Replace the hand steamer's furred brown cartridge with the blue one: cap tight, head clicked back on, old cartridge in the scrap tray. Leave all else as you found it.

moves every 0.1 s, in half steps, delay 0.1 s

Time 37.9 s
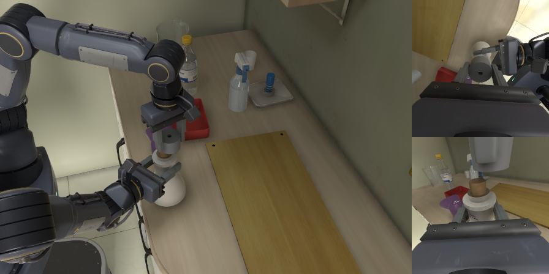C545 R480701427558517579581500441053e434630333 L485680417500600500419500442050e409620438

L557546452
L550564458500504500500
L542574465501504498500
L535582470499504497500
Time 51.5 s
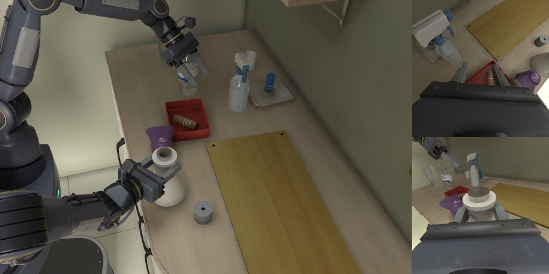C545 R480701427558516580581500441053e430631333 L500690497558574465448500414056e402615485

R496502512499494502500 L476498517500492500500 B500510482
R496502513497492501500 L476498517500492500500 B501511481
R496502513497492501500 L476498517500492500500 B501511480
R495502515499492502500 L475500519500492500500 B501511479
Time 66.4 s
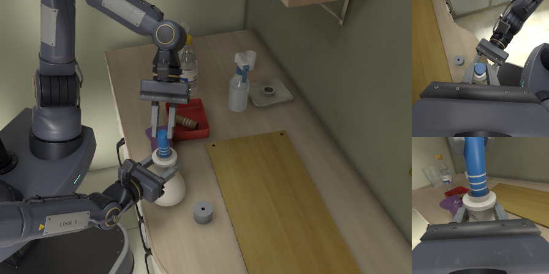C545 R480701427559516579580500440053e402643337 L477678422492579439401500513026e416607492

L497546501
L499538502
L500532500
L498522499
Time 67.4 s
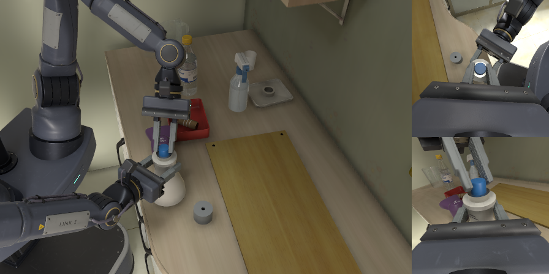C545 R480701427559516579580500440053e402643337 L477688422492578438401500513026e418608489

L497498501
hold
hold
hold
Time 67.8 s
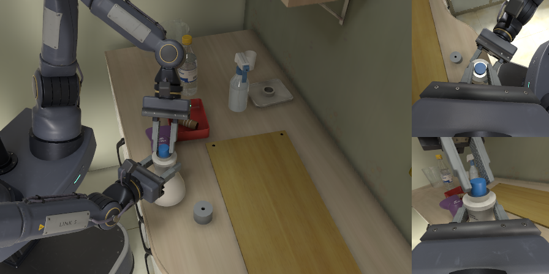C545 R480701427559516579580500440053e402643337 L477688422492579439401500513044e418608489

hold
hold
L498488499
L500478500500500500512
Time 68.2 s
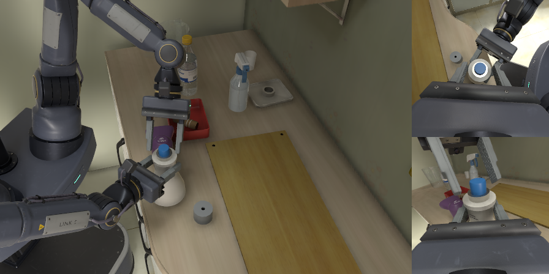C545 R480701427559516579580500440053e402643337 L477688422492579439401500513060e418607490

L507466495505500498500
L516460486514500498500
L533472469523498498500
L549494460531496495500e524512402
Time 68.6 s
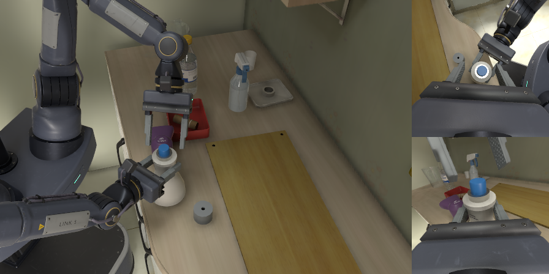C545 R480701427559516579580500440053e402643337 L480681419493583445401500513072e419608484

L556520454538496495500
L556540454540494495500
L554558460542492496500
L548570466541492494500
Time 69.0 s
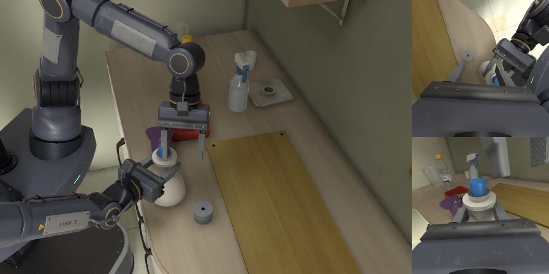C545 R480701427559516579580500440053e402643338 L492686410497596471400500509072e427615458

L538578472536492495500
R499498502 L529582481530490497500
L520584487521490497500
L513576493512492499500
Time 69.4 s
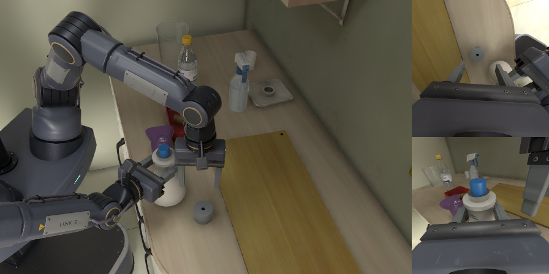C545 R480701427559516579580500440053e402642338 L500704404500600497400500502072e433628441

L506558496504492500500
L501536498
L497516501
hold
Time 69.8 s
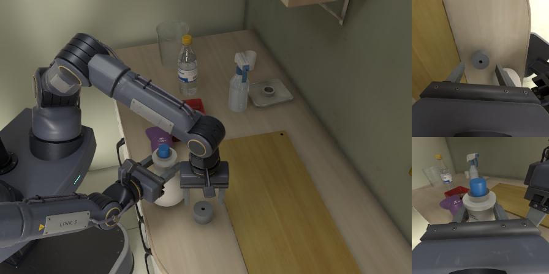C545 R480701427559516579580500440053e402643338 L502715403500600500400500498072e435632437

L499498502
hold
L499500502500500500494
L499506502
L498516504
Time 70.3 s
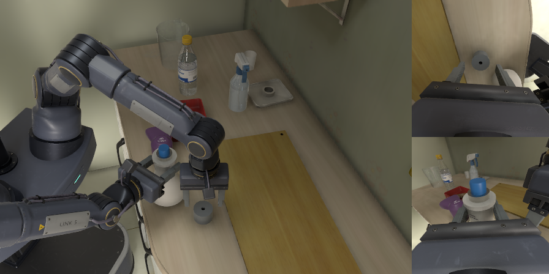C545 R480701427559516579580500440053e402643338 L502716403500600500400500498072e435632437

L498530504
L498540504499498497500
L498542504
L497538501500500500500
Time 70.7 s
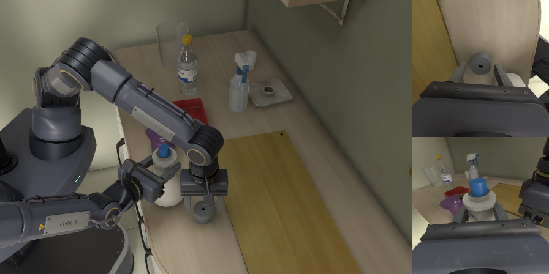C545 R480701427559516579580500440053e402642338 L502724404501600500400501497066e436634436

L499528502
L499518502
hold
hold
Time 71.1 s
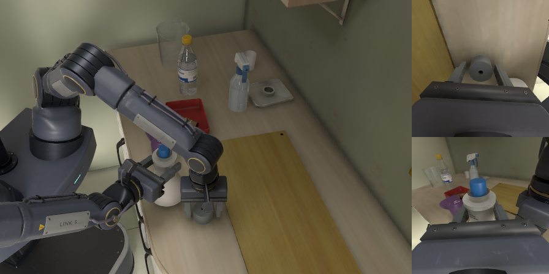C545 R480701427559516579580500441053e402642338 L502728404500600500400500497066e438636435

L497498501498500499460
L499498502500500500460
L500498500500500500460
L499500502500500500460
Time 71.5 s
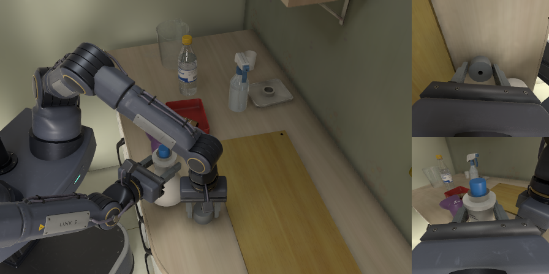C545 R480701427559516579580500440053e402643338 L502728404500600500400500497050e438636435

L497500501500500500490
L497500501500500500490
L499498502500500500490
L499490502
L499478502
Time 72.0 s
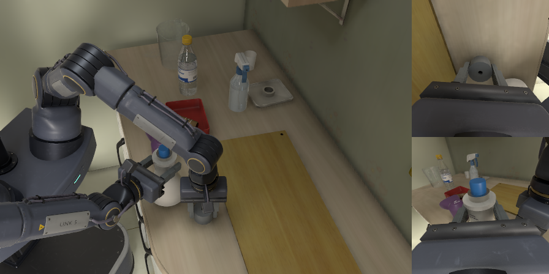C545 R480701427559516579580500440053e402642338 L502728404500600500400500497049e437636435

L499462502
L499454502
L497460501
L499472502
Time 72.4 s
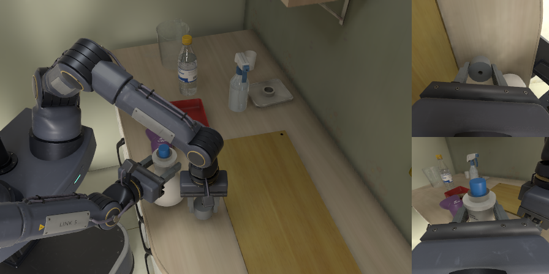C545 R480701427559516579580500441053e402643338 L502720404500600500400500497049e436633437

L499486502
hold
hold
hold
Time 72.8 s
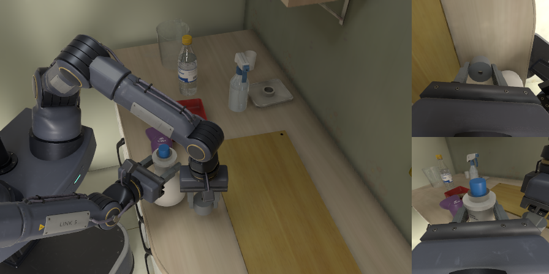C545 R480701427559516579580500440053e402643338 L502718404500600500400500497049e436633437

L498484504500498500500
L496464503500494500500
L493436505498490499500
L488416510500486500500
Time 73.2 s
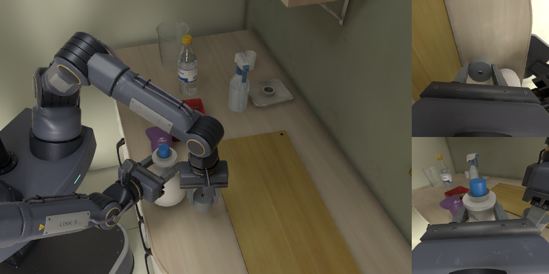C545 R480701427559516579580500441053e402643338 L501711404500600500400500493049e434630439

L480404517500484500500
L472402524500482500500e464466522
L462404532500482500500
L451414540500482500500
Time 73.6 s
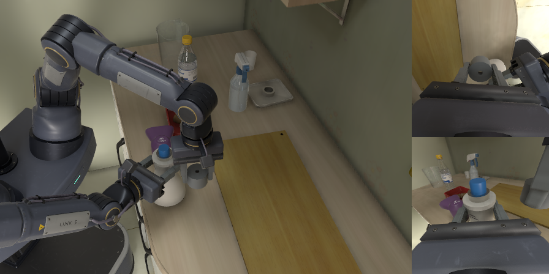C545 R480701427559516579580500441053e402643338 L496690408501600500402501480049e426622445

L440432548500482500500
L432446556500482500500
L435472555502484501500
L446496547501486503500
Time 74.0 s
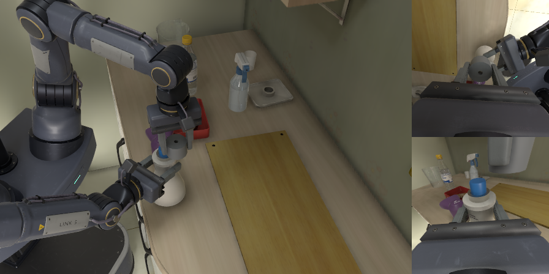C545 R480701427559516579580500440053e402643338 L482679419501600500405501468049e413612456

L462510532501490503500
L479512519
L492506507
hold
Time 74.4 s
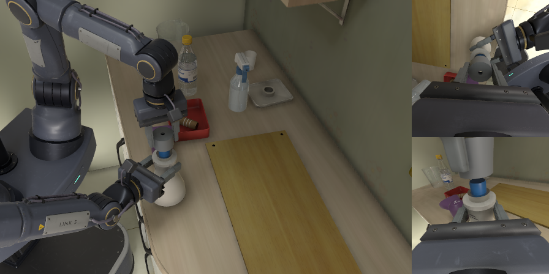C545 R480701427559516579580500440053e402643338 L477681423500600500407500464049e409610460

hold
L500502500
L500508500
L497514501
L497518501
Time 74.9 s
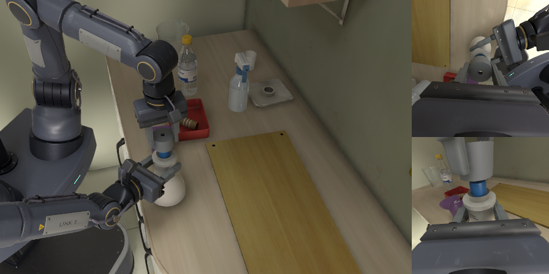C545 R480701427559516579580500440053e402643338 L477682423500600500407500464049e409610460

L499520502499498497500
L499522502
L499520502500500500500
L499518502
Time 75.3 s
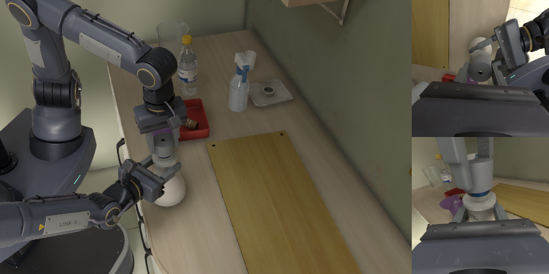C545 R480701427559516579580500440053e402643338 L477687423501600500407500463049e409610459

L499514502
L497508501500504500500
L497506501500524500500
L498506504498550499500
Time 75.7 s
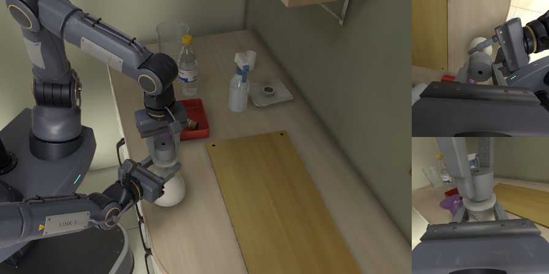C545 R480701427559516579580500440053e402643337 L477689423500600500406500466049e410610458

L498506504500578500500
L498506504500598500500
L498506504500608500500
L498506504500608500500
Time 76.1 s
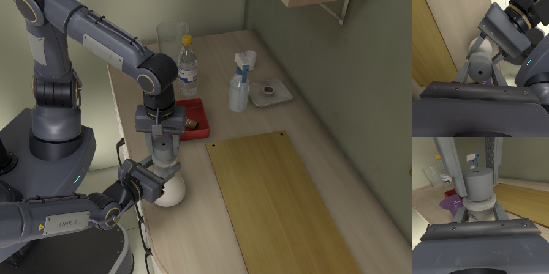C545 R480701427559516579580500440053e402643338 L477689423500600500403500525049e414609465

L499506502500610500500
L499506502500608500500
L499506502501610498500e518500518
L501506503501608498500
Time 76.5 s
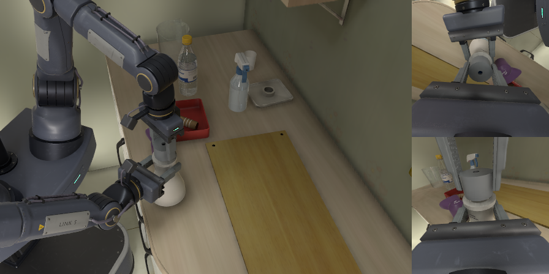C545 R480701427559516579580500440053e402643337 L477689423500600500451500587049e418609470

L501506503501608498500
L499506502501608498500
L499506502501610498500
L499506502501608498500
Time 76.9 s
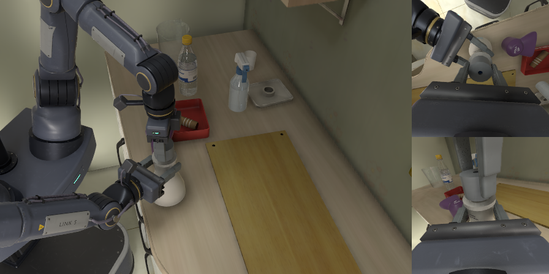C545 R480701427559516579580500440053e402643337 L477689423500600500528500596049e422609475

L500506500501608498500
L500506500501608498500
L500506500501610498500
L500506500501610498500e512504508
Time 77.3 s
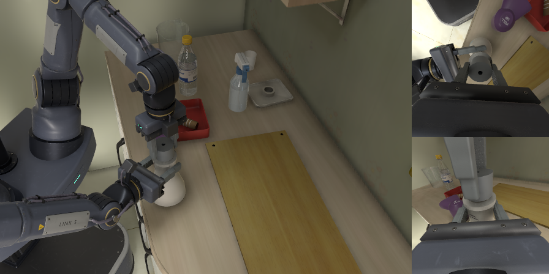C545 R480701427559516579580500440053e402643337 L477689423500600500588500547049e425610479

L500506500501608498500
L500506500499608497500
L498506499499608497500
L498506499499610497500
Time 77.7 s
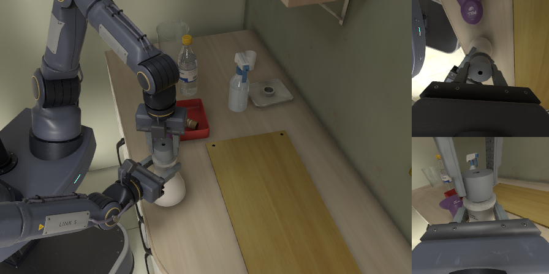C545 R480701427559516579580500440053e402643337 L477689423500600500595500470049e428611481

L498506499499610497500
L497506501499608497500
L497506501499610497500
L497506501499606497500
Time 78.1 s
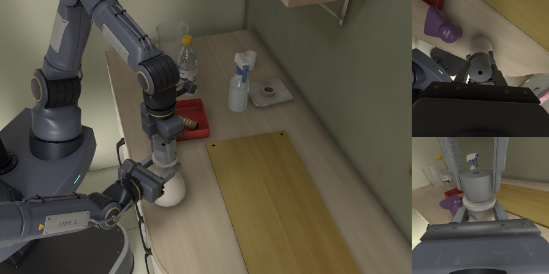C545 R480701427559516579580500440053e402643338 L477689423500600500545500411049e431612484

L497506501499590497500
L497506501499566497500
L497506501498538499500
L497506501498514499500
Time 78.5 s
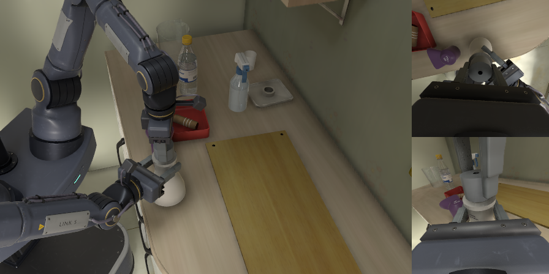C545 R480701427559516579580500440053e402642338 L477689423500600500488500401049e433613485

hold
hold
L499498502500500500500
hold
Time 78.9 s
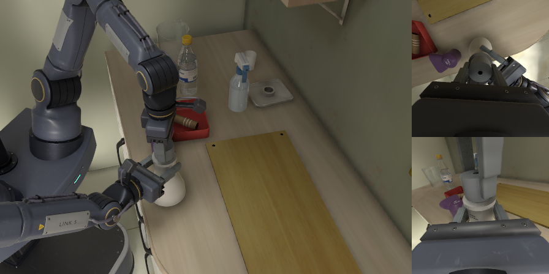C545 R480701427559516579580500440053e402643338 L477689423500600501486500401049e433613485

hold
hold
L497498501500500500510
hold
hold
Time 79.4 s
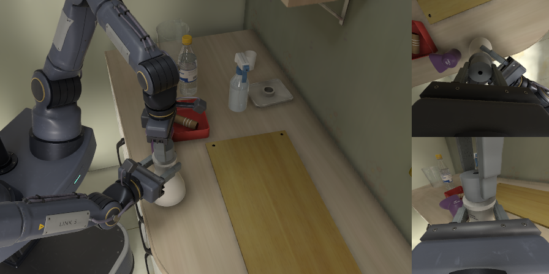C545 R480701427559516579580500440053e402642338 L477689423500600500486500401053e433613485

hold
L499500502498492499500
L499504502499470497500
L497504501501442498500
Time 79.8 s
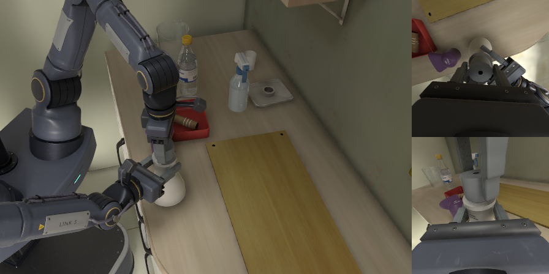C545 R480701427559516579580500440053e402642338 L477690423500600500496500400059e432613485

L496500500500416500500
L497498501498402499500
L499498502498396499500
L499498502499392502500
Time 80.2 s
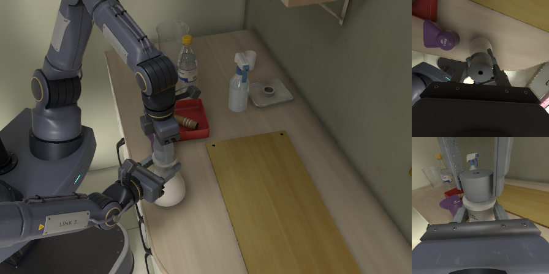C545 R480701427559516579580500440053e402643338 L477690423501600500560499420059e430612484

L499496502500392500500
L497498501500394500500
L497498501500392500500
L499500502498392499500
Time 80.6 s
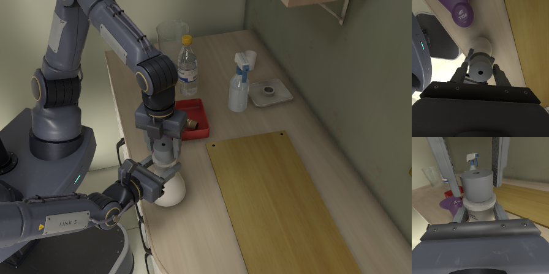C545 R480701427559516579580500440053e402643338 L477690423500600500599500488059e428611481

L499500502498394499500
L497498501500392500500e484496479
L498498499499392502500
L498498499498392499500
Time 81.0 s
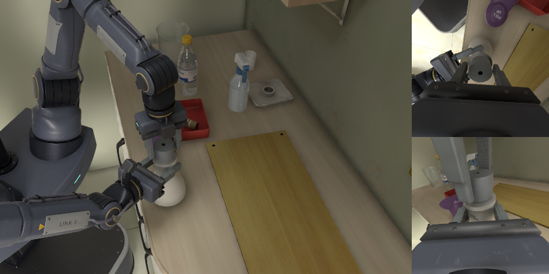C545 R480701427559516579580500440053e402643338 L477690423500600500578500563059e424610478

L499500502498394499500
L499498502500394500500
L499498502499392502500
L497500501499394502500
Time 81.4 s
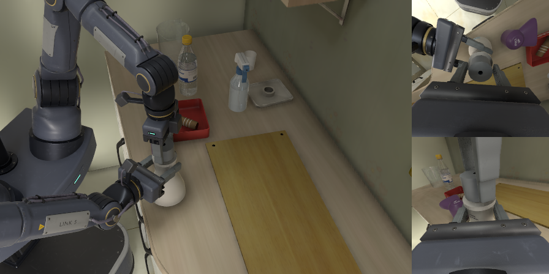C545 R480701427559516579580500440053e402643338 L477690423500600500509500600059e421609474

L496500503500394500500
L499498502500394500500e479498474
L499498502498392499500
L499500502498394499500
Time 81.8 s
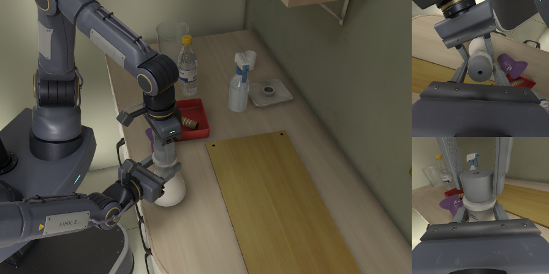C545 R480701427559516579580500440053e402643338 L477690423500600500435500576059e417609470

L499500502500394500500
L497498501500394500500
L497498501500392500500
L497498501498402499500
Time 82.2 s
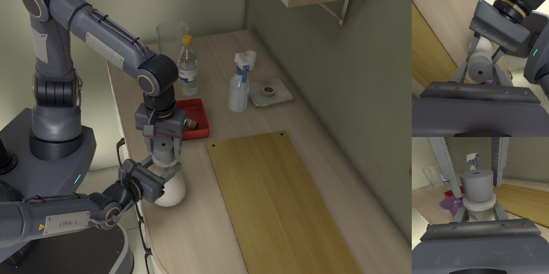C545 R480701427559516579580500440053e402643338 L477690423500600500400500506059e413609464

L499500502498420499500
L499500502500444500500
L499498502500472500500
hold
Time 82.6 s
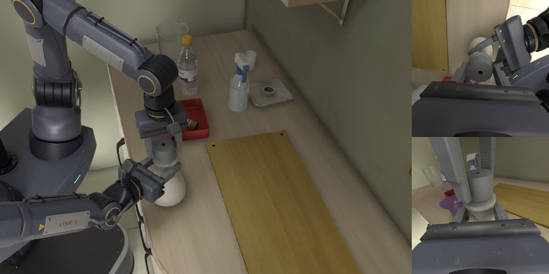C545 R480701427559516579580500440053e402643338 L477690423501600500407500463059e411610460

hold
L499500502500502500460
L499500502500500500460
L497498501500500500460
L497498501
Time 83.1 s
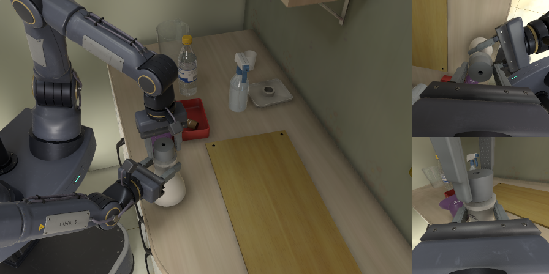C545 R480701427559516579580500440053e402643338 L477690423500600500407500463051e411610460

L497498501500500500490
L497498501500500500490
L497498501500510500490
L497498501500532500500
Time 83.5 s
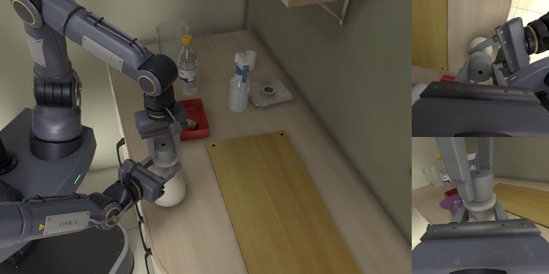C545 R480701427559516579580500440053e402643338 L477690423501600500406501465050e411610461

L497498501500558500500
L499498502500584500500
L499498502500600500500
L499498502500606500500
